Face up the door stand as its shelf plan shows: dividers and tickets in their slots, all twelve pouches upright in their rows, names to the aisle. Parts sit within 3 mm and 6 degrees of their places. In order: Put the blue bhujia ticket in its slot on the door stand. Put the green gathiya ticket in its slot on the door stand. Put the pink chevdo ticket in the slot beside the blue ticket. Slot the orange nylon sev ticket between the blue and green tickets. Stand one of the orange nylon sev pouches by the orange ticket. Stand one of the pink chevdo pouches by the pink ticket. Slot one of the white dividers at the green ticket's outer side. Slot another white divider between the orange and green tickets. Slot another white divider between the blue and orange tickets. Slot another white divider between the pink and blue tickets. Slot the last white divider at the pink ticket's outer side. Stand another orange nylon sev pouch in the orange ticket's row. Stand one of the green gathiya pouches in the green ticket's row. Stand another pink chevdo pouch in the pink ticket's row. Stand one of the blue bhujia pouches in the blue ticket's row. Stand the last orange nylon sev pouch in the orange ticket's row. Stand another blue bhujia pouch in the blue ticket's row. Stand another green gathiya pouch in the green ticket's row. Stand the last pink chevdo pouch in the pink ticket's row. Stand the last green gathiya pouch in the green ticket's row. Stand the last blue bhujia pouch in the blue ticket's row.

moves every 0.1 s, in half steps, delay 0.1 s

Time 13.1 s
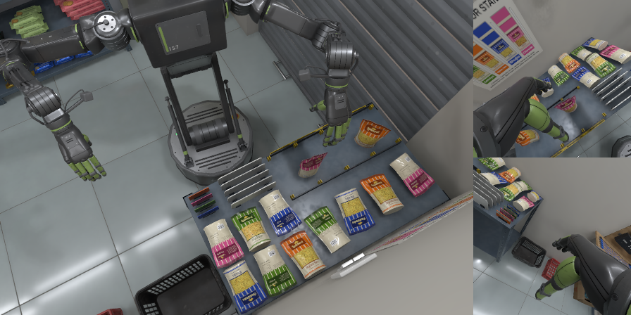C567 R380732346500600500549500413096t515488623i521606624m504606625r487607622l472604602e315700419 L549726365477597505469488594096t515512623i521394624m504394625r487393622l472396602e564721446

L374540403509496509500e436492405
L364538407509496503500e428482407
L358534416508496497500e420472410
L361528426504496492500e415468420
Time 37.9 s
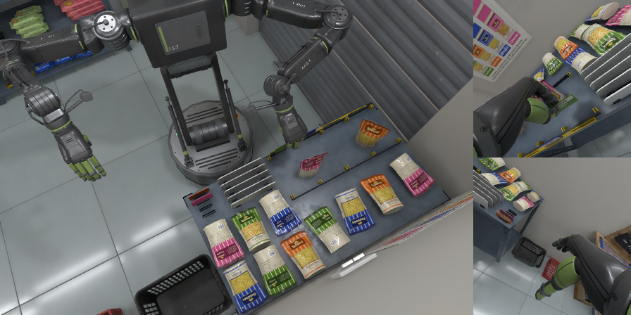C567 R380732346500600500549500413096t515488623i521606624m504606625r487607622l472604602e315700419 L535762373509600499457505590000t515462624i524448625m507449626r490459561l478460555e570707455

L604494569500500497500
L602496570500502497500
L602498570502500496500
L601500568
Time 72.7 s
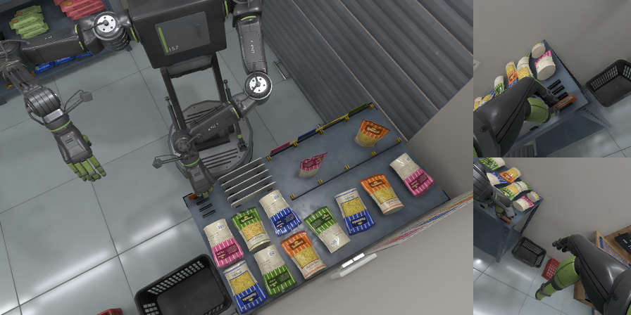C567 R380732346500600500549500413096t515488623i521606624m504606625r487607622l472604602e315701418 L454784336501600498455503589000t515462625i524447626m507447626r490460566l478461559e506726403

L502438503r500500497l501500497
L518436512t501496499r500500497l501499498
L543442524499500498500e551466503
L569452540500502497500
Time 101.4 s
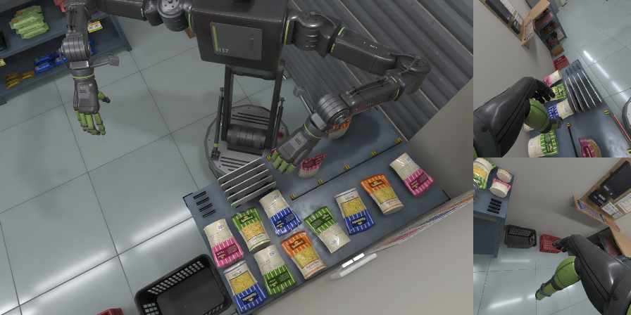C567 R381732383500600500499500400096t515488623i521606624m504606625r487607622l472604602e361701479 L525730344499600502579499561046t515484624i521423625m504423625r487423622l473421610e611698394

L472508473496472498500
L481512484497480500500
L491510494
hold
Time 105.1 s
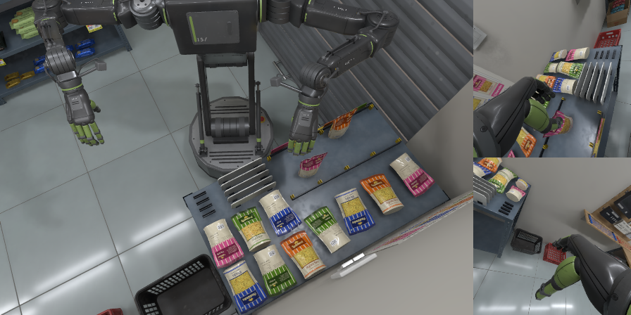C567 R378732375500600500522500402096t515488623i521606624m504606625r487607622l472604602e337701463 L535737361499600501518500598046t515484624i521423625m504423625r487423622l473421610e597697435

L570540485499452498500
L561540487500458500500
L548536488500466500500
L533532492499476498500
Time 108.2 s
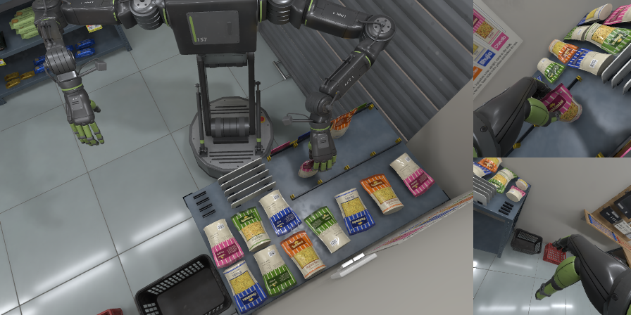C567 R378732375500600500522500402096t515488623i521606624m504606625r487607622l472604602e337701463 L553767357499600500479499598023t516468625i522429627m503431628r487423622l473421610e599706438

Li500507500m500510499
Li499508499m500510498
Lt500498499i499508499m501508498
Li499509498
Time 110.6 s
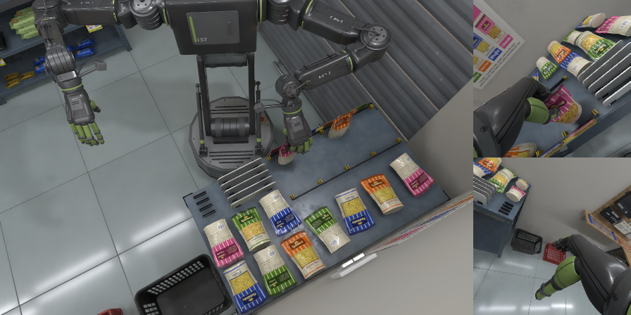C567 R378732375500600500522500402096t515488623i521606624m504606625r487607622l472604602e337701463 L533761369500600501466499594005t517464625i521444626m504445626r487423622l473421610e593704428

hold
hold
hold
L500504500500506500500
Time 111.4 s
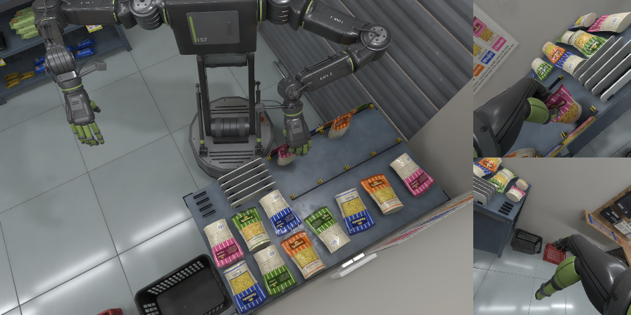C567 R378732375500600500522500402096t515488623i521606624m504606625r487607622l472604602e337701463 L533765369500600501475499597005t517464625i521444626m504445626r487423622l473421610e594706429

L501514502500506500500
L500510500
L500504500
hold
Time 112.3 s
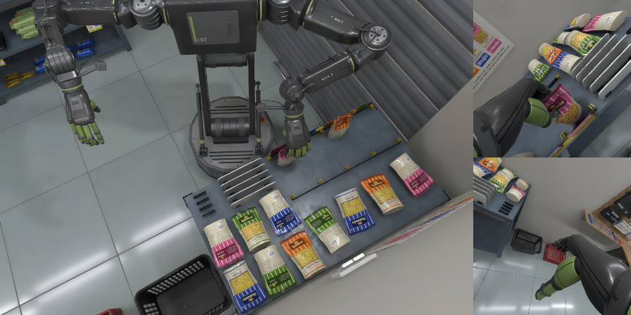C567 R378732375500600500522500402096t515488623i521606624m504606625r487607622l472604602e337701463 L533767369500600500479500598027t515474625i521433625m504432625r487427622l473426609e595707431

L501446502t500501500i500498500
L500436500t501497501i500501501
L498438501m500501500
L498450501500502500500e502474503
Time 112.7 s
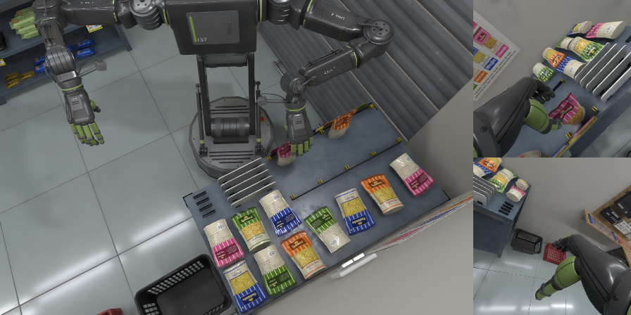C567 R378732375500600500522500402096t515488623i521606624m504606625r487607622l472604602e337701463 L534756369500600500479500598047t515484624i521423625m504422625r487422622l473421609e596703432

L494462499500510500500
L489466495500522500500
L483466493500534500500
L478464489500542500500
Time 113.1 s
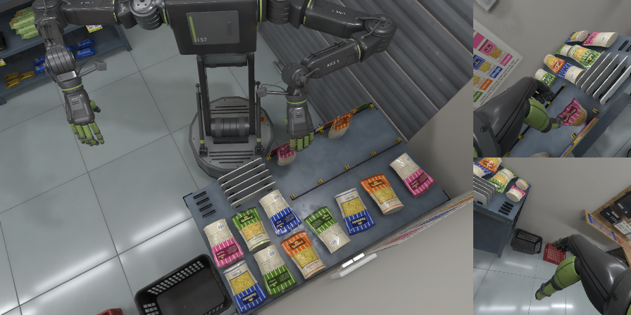C567 R378732375500600500522500402096t515488623i521606624m504606625r487607622l472604602e337701463 L532747368500600500487500599045t515483625i521423625m504423625r487422622l473421609e596699432

L472460488500550500500
L470458489501554502500
L473462489501550502500
L479470490500542500500
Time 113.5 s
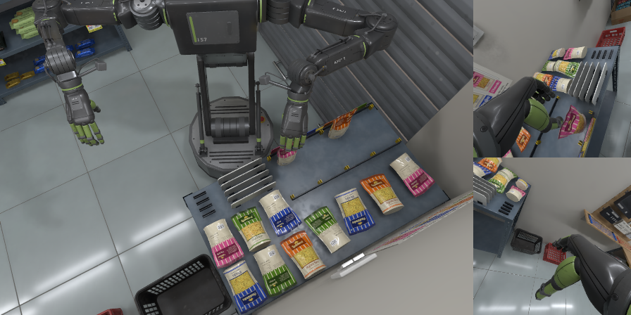C567 R378732375500600500522500402096t515488623i521606624m504606625r487607622l472604602e337701463 L526738366500600501522499597045t515483625i521423625m504423625r487422622l473421609e596697432

L485480493498530501500
L489488495498520501500
L494494499500510500500
L498498501
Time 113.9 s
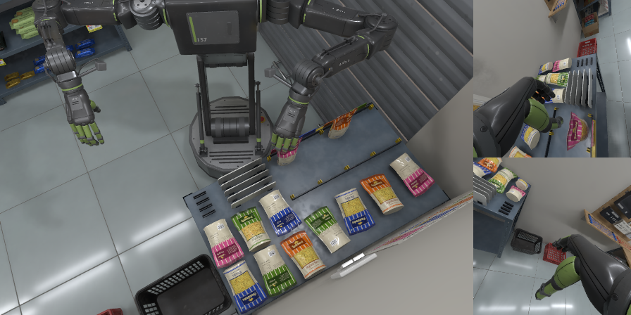C567 R378732375500600500522500402096t515488623i521606624m504606625r487607622l472604602e337701463 L523733364500600500545500589045t515483625i521423625m504423625r487422622l473421609e595696431

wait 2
Lt500501500i500499500
Lt500507501i501492502m500496501r500506498l500501500
Lt500517501i502483502m501486502r501523487l502516497
Lt500524499i503476499m502477501r502534467l506535482
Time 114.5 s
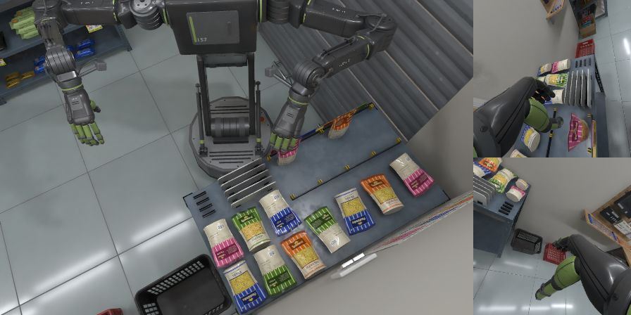C567 R378732375500600500522500402096t515488623i521606624m504606625r487607622l472604602e337701463 L522733364500600501546500589049t515485625i521420626m504422625r487424621l473421609e595696430

Lt500521497i502484497m502477499r502528453l506537460
Li501490497m501485498r501513464l502520458
Lr501502483l501504473
Ll500500492
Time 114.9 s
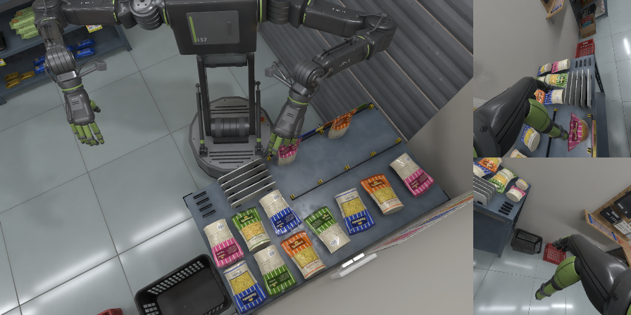C567 R378732375500600500522500402096t515488623i521606624m504606625r487607622l472604602e337701463 L522733364500600501546500589096t515510623i523399626m506396626r490460574l478462571e595696431

Lr500500498l501500498
Lr500500498l501500498
Lr500500498l500499498
Lt500498501i500499500m500502500r500499497
L498502497500496500500t500483501i500510500m500513500
L492506489500488500500
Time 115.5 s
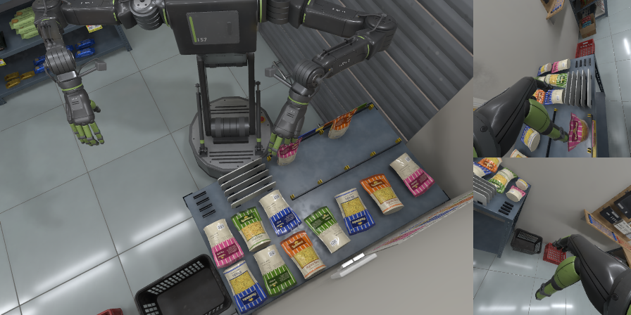C567 R378732375500600500522500402096t515488623i521606624m504606625r487607622l472604602e337701463 L522733364500600501546500589096t515512623i523397625m506394625r490460567l479461560e595696431

L484518477500478500500t500488500i500510499m500512500e483492473
L477530467498470501500t500488500i500510500m500512501
L469542456497462500500t500485500i500512500m500512500
L465554446497452500500t500486500i500512500m500512500
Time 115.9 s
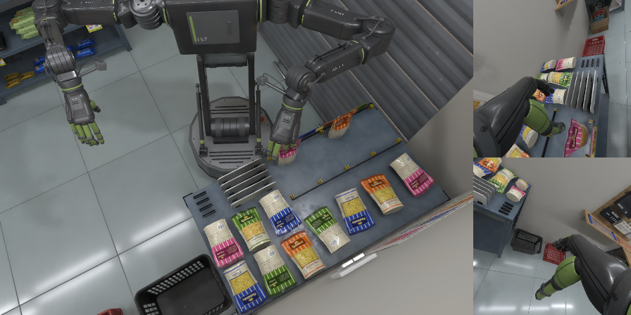C567 R378732375500600500522500402096t515488623i521606624m504606625r487607622l472604602e337701463 L519736359499600500533500595067t515493624i523412625m506411625r490459566l478461560e591695425

L460562440497448500500t500490500i500511500m500512500
L458568439497446500500t500491500i500512500m500512500
L458574439497444500500t500491500i500512500m500512500
L460574443497446500500t500490500i500512500m500512500e411532433
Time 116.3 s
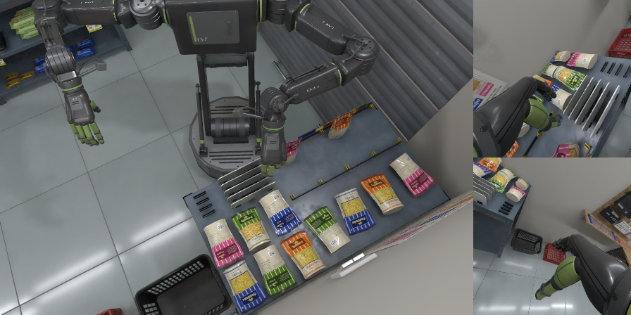C567 R378732375500600500522500402096t515488623i521606624m504606625r487607622l472604602e337701463 L511749346500600500496500600035t515478624i523427626m506427626r490459566l478461560e578699409

L465572449497452500500t500497499i500503499m500503499l501500499e413528446
L470564457497462500500t501486496i499508498m500508497r500500498l501500498e423532459
L479552470499472498500t500497499i500503499m500503499r500501500l501500500
L491540484499484498500t501487496i499508498m500508498r500500498l500500499
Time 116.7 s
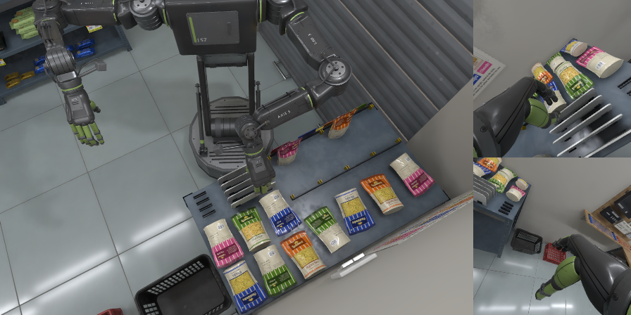C567 R378732375500600500522500402096t515488623i521606624m504606625r487607622l472604602e337701463 L503765334500600499461501592015t515467623i523438625m506437624r490459565l479461559e560706397

L498526494497492500500t499504502i501499501m500499502r500500501l500500501
Lt500496499i500502500m500502500r500500499l500500499
L501500502t499506502i501496501m500498501r500500501l500500501
Lt500505502m500498501r500500501
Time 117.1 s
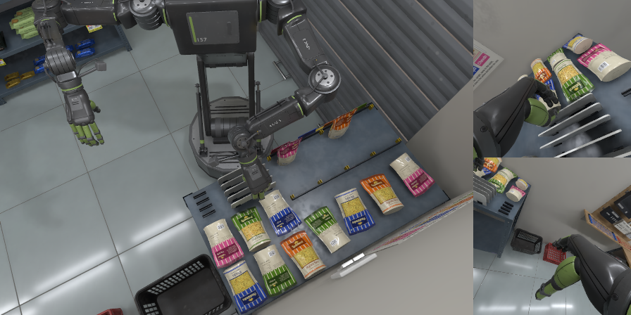C567 R378732375500600500522500402096t515488623i521606624m504606625r487607622l472604602e337701463 L501771332501600498454503589006t515462623i523442625m506441625r490460565l479461559e555710395

hold
Li500499501
hold
hold
L501502502
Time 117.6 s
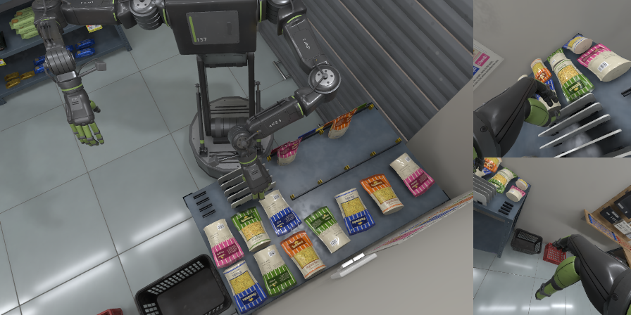C567 R378732375500600500522500402096t515488623i521606624m504606625r487607622l472604602e337701463 L501771332501600498454503589014t515468625i524439626m506439625r490460566l479461560e555710395

L502512503
L505524507
L506532505
L504534502
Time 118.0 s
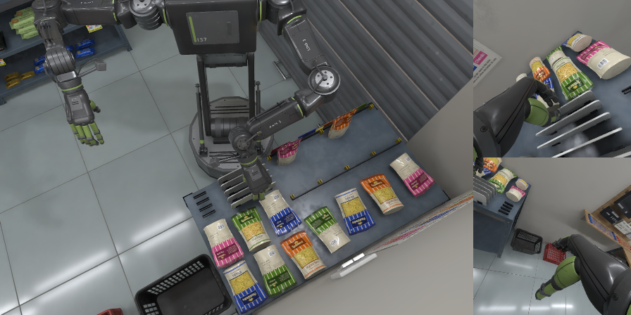C567 R378732375500600500522500402096t515488623i521606624m504606625r487607622l472604602e337701463 L501774332501600498454502589014t515468625i524439626m506439625r490460566l479461560e555711395

L501532502
L500526503
L501514502
hold
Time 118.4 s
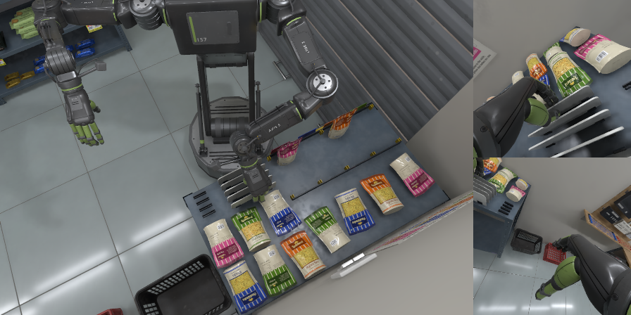C567 R378732375500600500522500402096t515488623i521606624m504606625r487607622l472604602e337701463 L502780332501600498454502589013t515468625i524439626m506439625r490460566l479461560e554715396

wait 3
Lt500494500i500506500m500505500
hold
Lt500494500i500507500m500506500
Lt500494500i500507500m500506500
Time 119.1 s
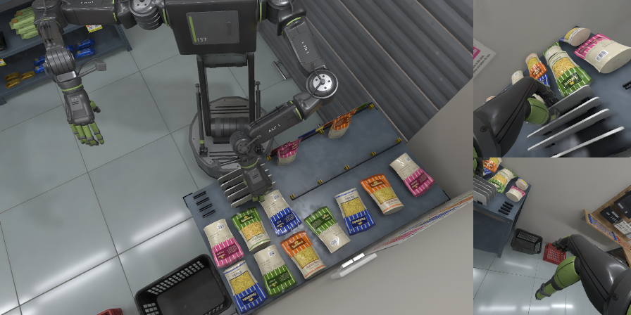C567 R378732375500600500522500402096t515488623i521606624m504606625r487607622l472604602e337701463 L502781332501600498454503589005t515463625i524443626m506443626r490460566l479461560e554715396

Lt500498499i500502499m500501499
Lt500495497i499502498m500501498r500500498l500500499
L502490503r500500497l501500497
L501472502t501493498i499504499m500504499r500500497e503476498
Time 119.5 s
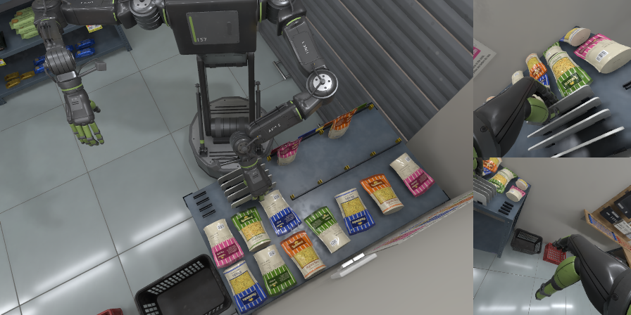C567 R378732375500600500522500402096t515488623i521606624m504606625r487607622l472604602e337701463 L502781332501600498454503589000t515461624i524446626m506446625r490460566l478461559e554715396

L501450502t501494499r500500497l501499498e506468498
L500432503e507468500
L503414498r500499498l500499498e507458500
L509396491500502500500e509446499
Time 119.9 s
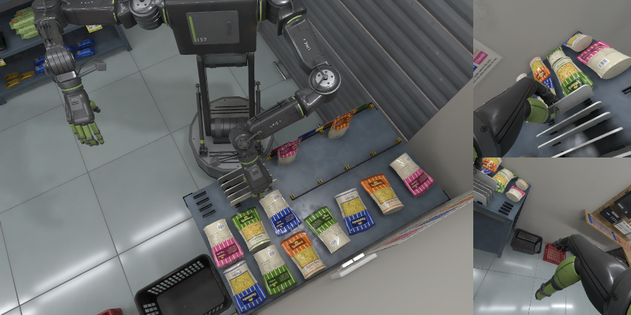C567 R378732375500600500522500402096t515488623i521606624m504606625r487607622l472604602e337701463 L502771333501600498454503589000t515461625i524447626m507446625r490460562l479460556e555710395

L518386490502506499500e517440507
L529378492502512499500
L544380501500518500500
L564392511500526500500
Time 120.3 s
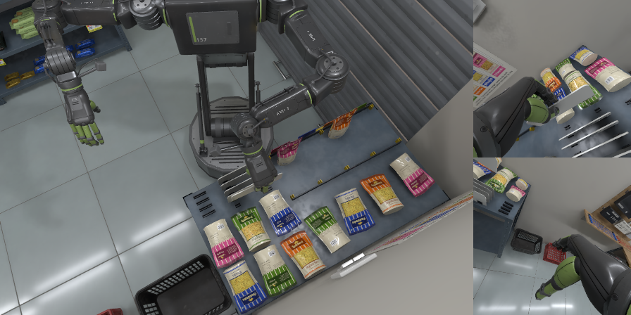C567 R378732375500600500522500402096t515488623i521606624m504606625r487607622l472604602e337701463 L505747330502600498458503591000t515461625i524447626m507446625r490459561l479460555e559698397

L580406524500532497500
L593420535500538497500e590474569
L603436543500544497500e594486583
L609454551499546498500e591502592
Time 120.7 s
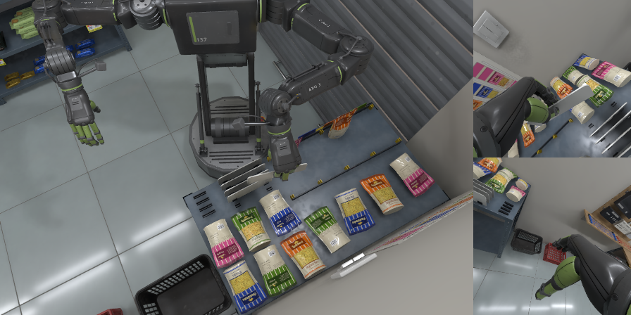C567 R378732375500600500522500402096t515488623i521606624m504606625r487607622l472604602e337701463 L521726334502600497480503598000t515461625i524447626m507446625r490459561l479460555e575690408

L611470557499546498500
L609482558499546498500
L609492558500546497500
L604502559500544497500
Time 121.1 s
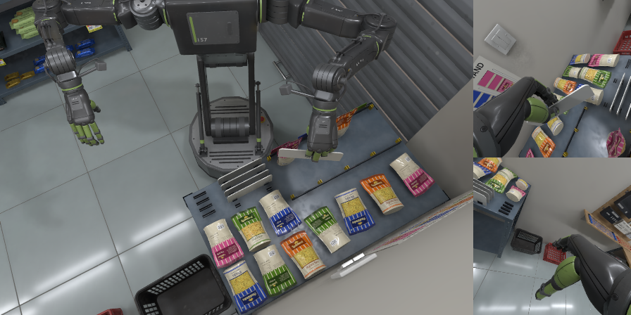C567 R378732375500600500522500402096t515488623i521606624m504606625r487607622l472604602e337701463 L545718345502600495515504599000t515461625i524447626m507446625r490459561l479460555e594693429

L599508558499542498500
L597512559499540498500
L597520559499538498500
L597524562499538498500
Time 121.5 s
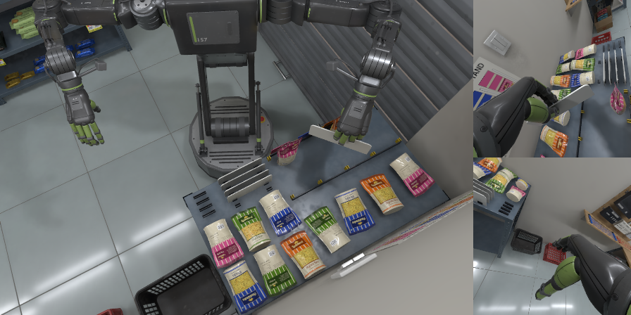C567 R378732375500600500522500402096t515488623i521606624m504606625r487607622l472604602e337701463 L567719358502600493544505589000t515461625i524447626m507446625r490459561l479460555e602699448

L597530562499538498500
L599536565499538498500
L600542567499538498500
L597546566499536498500
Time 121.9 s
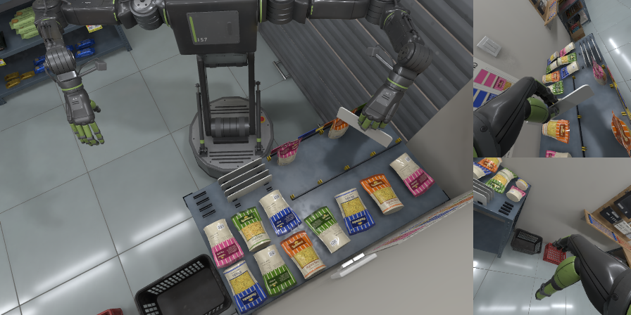C567 R378732375500600500522500402096t515488623i521606624m504606625r487607622l472604602e337701463 L588726371501600492567506574000t515461625i524447626m507446625r490459561l479460555e605702462

L596552567499532498500
L591558568499530498500
L586564567499526498500
L582570565499520498500
